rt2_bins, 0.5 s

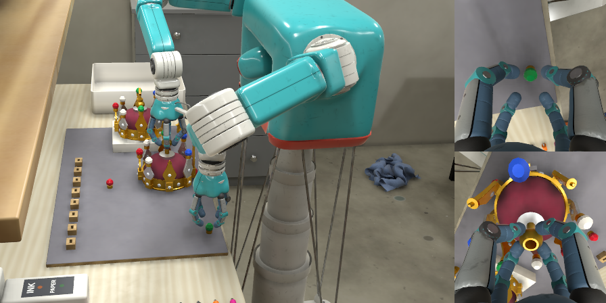R 336 -63 123, -2 1 -100, 99 -16 -2, 24, tips 0 -17 122, 18 0 123, 0 20 122, -19 0 123. L 265 207 53, 0 1 -100, -87 -50 0, 39, tips 0 26 123, 26 0 123, 0 -26 123, -26 0 123. Base. Camera 485 1355 819, -19 -87 -45, -98 19 5

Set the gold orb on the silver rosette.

0 128 128 118 128 128 128 237 128 128 128 128 128 128 128 128 128 128 128 128 128 128 128 128 128 128 176 128 128 128 128 128 128 128 128 128 128 128 128 128 128 128
